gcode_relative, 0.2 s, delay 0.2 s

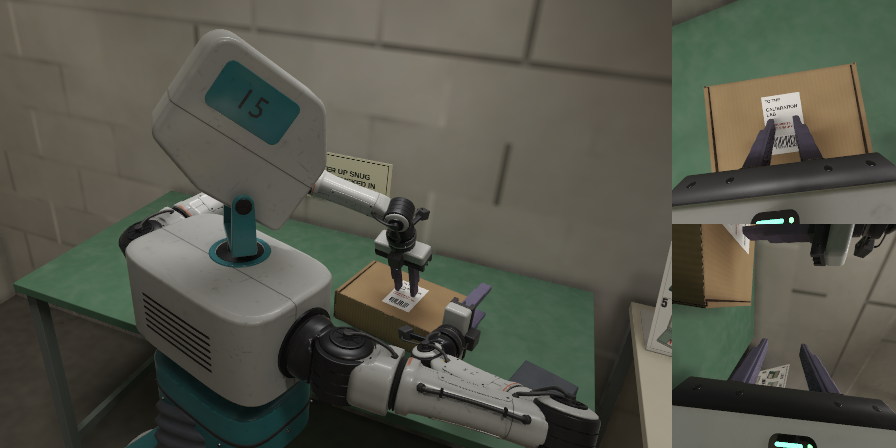R 537 -251 199, 100 8 -3, 3 0 100, 58. L 585 -36 111, 34 2 -94, 8 -100 0, 33. Camera -456 -604 901, 70 54 -47, 63 -77 5

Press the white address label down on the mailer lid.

T1 G91 G1 X0.1 Y0.0 Z0.0
T2 G91 G1 X-10.6 Y-0.6 Z-4.0
